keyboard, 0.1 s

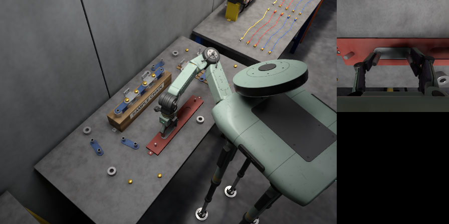R -4 1218 753, 0 100 0, 60 0 80, 84. Base. Camera 1259, 0 81 58, 100 0 0

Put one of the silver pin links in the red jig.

> z14
